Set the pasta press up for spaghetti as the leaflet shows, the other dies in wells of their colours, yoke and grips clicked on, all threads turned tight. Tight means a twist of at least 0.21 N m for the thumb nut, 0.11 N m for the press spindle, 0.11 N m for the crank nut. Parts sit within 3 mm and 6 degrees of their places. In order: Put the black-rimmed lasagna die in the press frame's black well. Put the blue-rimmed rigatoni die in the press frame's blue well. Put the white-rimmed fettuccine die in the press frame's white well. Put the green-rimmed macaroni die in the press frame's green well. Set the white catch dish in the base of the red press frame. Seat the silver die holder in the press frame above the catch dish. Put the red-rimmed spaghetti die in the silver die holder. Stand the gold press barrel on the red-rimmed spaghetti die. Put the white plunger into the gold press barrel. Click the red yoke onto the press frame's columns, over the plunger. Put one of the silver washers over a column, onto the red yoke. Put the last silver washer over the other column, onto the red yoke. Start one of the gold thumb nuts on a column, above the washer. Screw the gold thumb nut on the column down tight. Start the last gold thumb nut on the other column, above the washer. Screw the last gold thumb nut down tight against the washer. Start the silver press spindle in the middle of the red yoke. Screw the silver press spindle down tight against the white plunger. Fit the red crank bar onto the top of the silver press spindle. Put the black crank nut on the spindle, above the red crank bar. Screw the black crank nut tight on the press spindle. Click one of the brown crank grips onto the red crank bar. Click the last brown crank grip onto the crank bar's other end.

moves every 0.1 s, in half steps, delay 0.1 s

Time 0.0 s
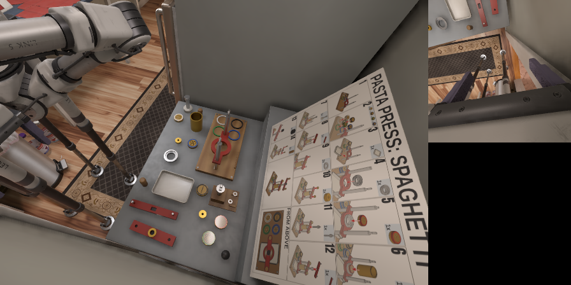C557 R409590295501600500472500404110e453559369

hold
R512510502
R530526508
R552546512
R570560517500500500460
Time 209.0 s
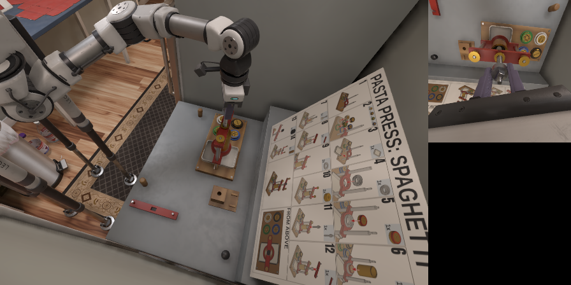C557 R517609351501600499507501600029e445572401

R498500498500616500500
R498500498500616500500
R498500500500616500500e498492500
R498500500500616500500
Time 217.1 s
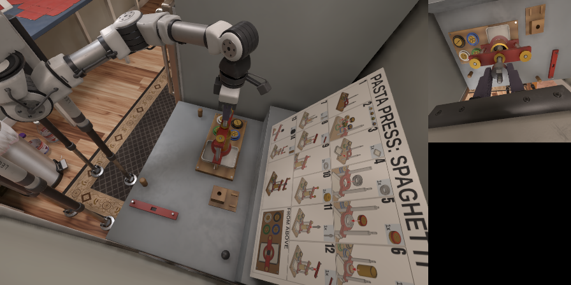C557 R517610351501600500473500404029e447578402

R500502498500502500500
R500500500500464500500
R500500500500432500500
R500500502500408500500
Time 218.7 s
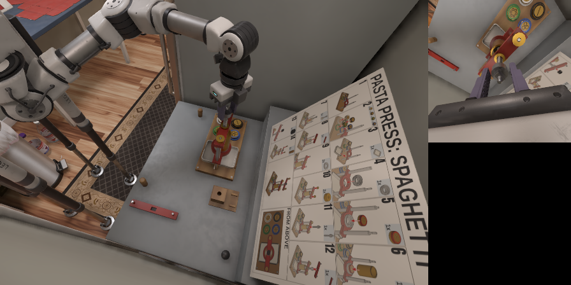C557 R517610350501600499572500570038e443567401

R500498500500384500500
R500500500500386500500e498496500
R500500500500386500500e502506502
R500500500500384500500
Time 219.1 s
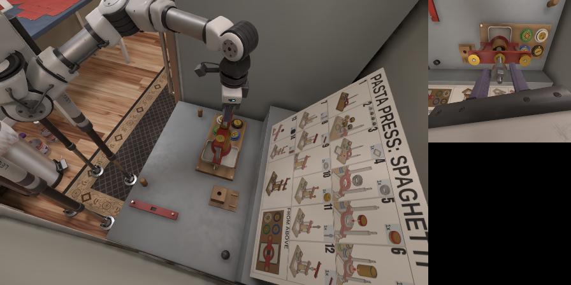C557 R517610350501600499493501600038e442565400

R500502500500384500500e500504502
R500500500500384500500e502506502
R500500500500384500500
R500498500500386500500e500502500
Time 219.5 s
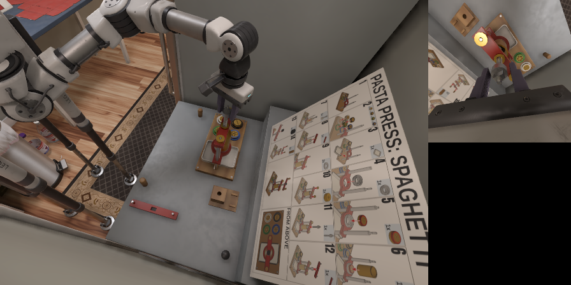C557 R517611350501600499419501559038e442566400

R500500500500386500500
R502502500500386500500
R500500500500396500500
R498498500500410500480
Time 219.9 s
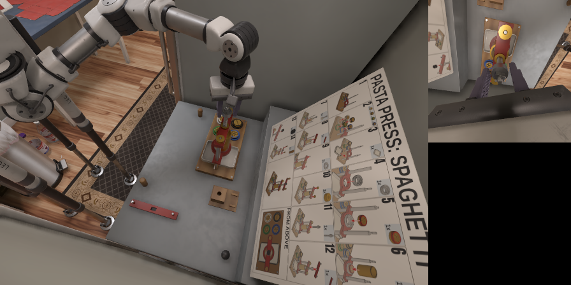C557 R517611350501600499403501478038e442564400

R500500502500434500500
R500500500500456500500
R500500500500478500500e502502500
hold
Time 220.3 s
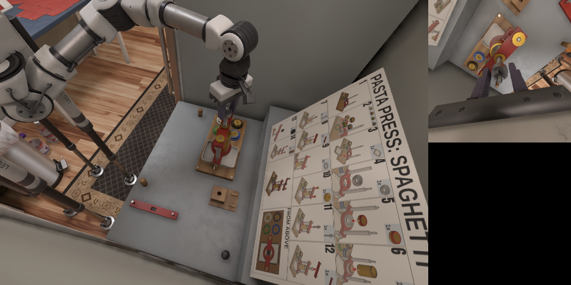C557 R517611350501600499422500438030e440561399

hold
R500500500500500500500
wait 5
R500502500
hold
hold
R500502500500520500500
R500502500500544500500
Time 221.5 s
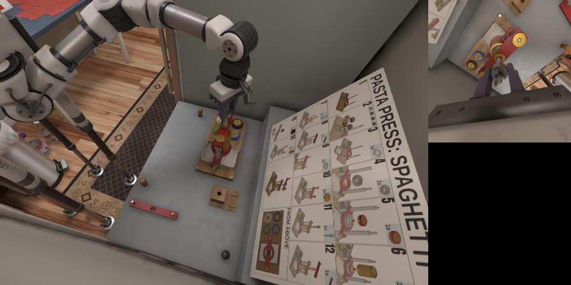C557 R517611350501600499421500439029e441562399

R500502500500570500500
R500502498500592500500
R500502498500606500500
R500502498500612500500
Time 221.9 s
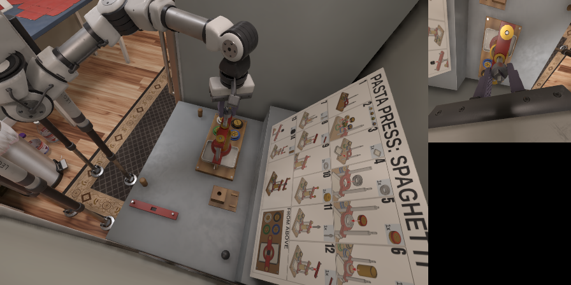C557 R517611351501600499400501491029e442564400

R500504498500614500500
R500504498500616500500
R500504498500616500500
R498504498500614500500
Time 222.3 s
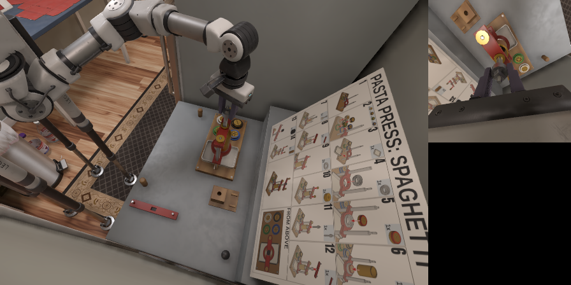C557 R517611351501600499429501570029e443569401

R498504498500614500500
R498504498500616500500
R498504498500616500500
R498504498500616500500
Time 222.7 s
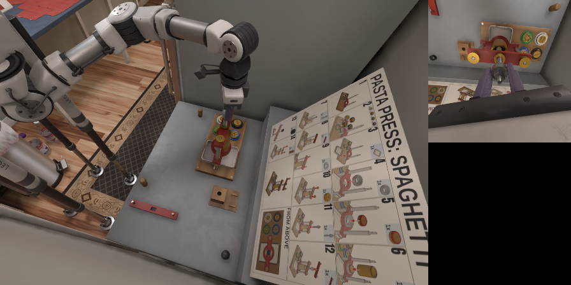C557 R517611351501600499507501600029e445573401

R498504498500616500500
R498504498500616500500
R498504498500616500500e500502502
R498504498500612500500
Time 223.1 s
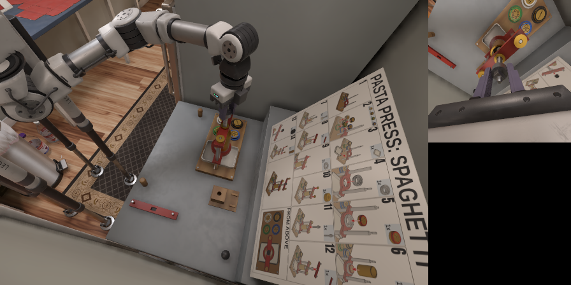C557 R517611350501600499581500559029e446577402

R498504500500602500500
R498504500500590500510
R500504498500568500509
R500504498500542500500e496490500
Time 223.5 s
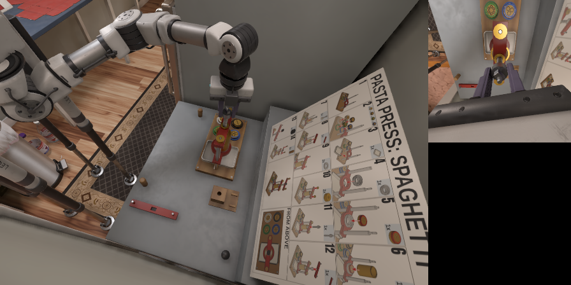C557 R517611350501600499600499490029e446578402

R500502500500504500500e490474500
R500502500500468500500e492478500
R500500500500438500500
R500500500500418500500
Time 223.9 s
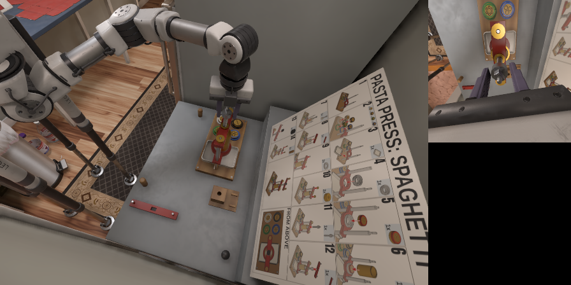C557 R517612350501600499600499496038e445574401

R500500502500406500500
R500500502500402500500
R500500500500408500500e494494502
R500498500500420498480
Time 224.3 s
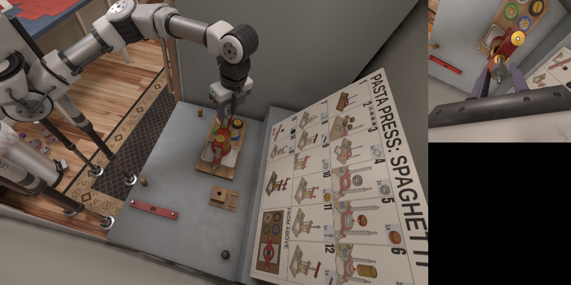C557 R517612350500600499579500561038e444571401

R500500500500440498500
R500500500500460500500
R500500500500480500500
hold
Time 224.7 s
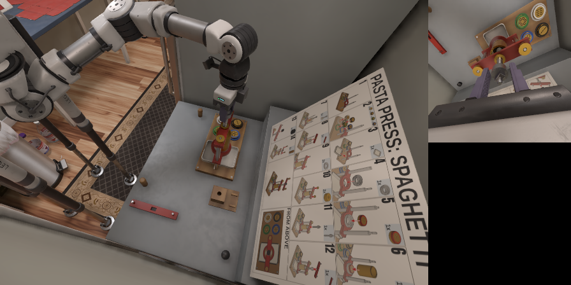C557 R517612350501600499549500587033e443570401

hold
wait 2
R500500498500518500500
R500500498500536500500
R500500498500546500500
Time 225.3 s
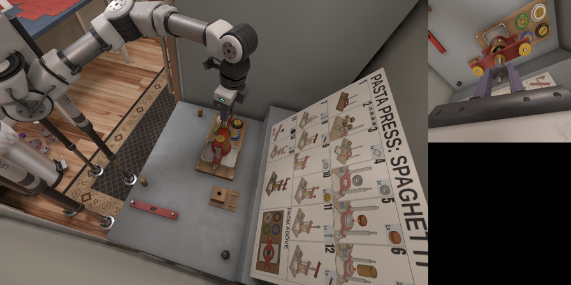C557 R517612350501600499552500585029e444570401

R500500498500550500500
R500500498500546500500
R500500498500540500500
R500500498500530500500
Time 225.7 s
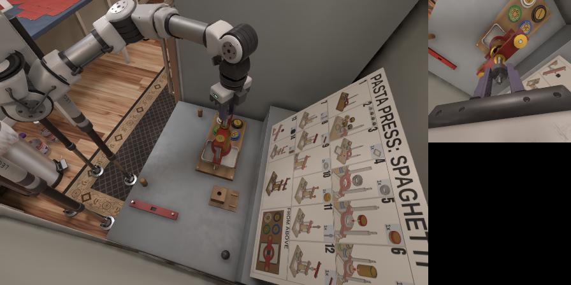C557 R517612351501600499578500563029e444572402

R500500498500522500500
hold
hold
hold
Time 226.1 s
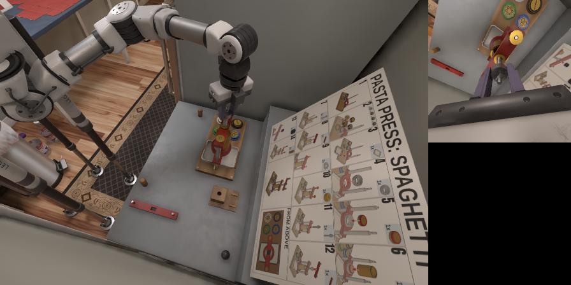C557 R517612351501600499587500550029e444572402

R500500498500502500510
R500500498500502500509
hold
hold
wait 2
